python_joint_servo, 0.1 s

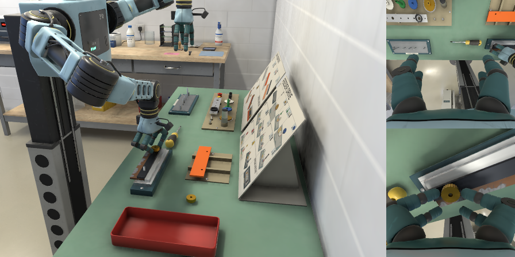R joints 72 39 -109 120 -119 72 19, 323 -103 42, 0 0 -100, -36 -93 0, 31, tips 19 -24 109, 19 24 109, -19 23 109, -19 -23 109. L joints 113 59 -91 121 -70 100 -26, 381 200 355, 0 0 -100, 0 -100 0, 112, tips 19 66 131, 19 -66 131, -19 -66 131, -19 66 131. Torso joints 842. Base. Camera 638 -1050 577, -16 90 -41, 98 18 0
right.servo_j([1.254, 0.677, -1.902, 2.089, -2.070, 1.261, 0.333])
right.gripper.move(0.031)
right.move_thumb(0.019, -0.024, 0.109)
right.move_index(0.019, 0.024, 0.109)
right.move_middle(-0.019, 0.023, 0.109)
right.move_ring(-0.019, -0.023, 0.109)
left.servo_j([1.968, 1.024, -1.582, 2.113, -1.222, 1.742, -0.452])
left.gripper.move(0.112)
left.move_thumb(0.019, 0.066, 0.131)
left.move_index(0.019, -0.066, 0.131)
left.move_middle(-0.019, -0.066, 0.131)
left.move_ring(-0.019, 0.066, 0.131)
torso.move(0.842)
base.move(0.000, 0.000, 0.000)

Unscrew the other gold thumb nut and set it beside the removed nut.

right.servo_j([1.169, 0.662, -1.804, 2.053, -2.096, 1.317, 0.960])
right.move_thumb(0.019, -0.023, 0.109)
